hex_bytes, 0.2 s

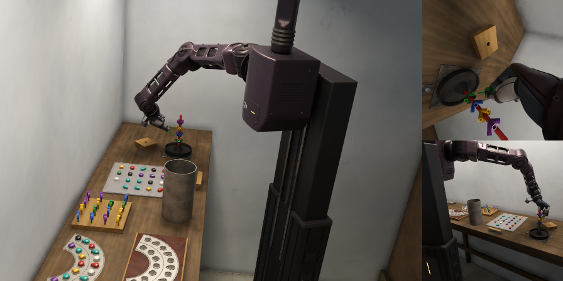R -109 786 1848, 80 57 19, -48 43 76, 0, tips 12 34 105, 14 43 105, 5 36 58, -8 34 51, -18 33 46. Base. Camera 1740, 4 41 91, 100 -10 0

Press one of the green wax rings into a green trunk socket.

8257EB8397DC7F2804FFF800800800800800800800800800800800800800800800800800800
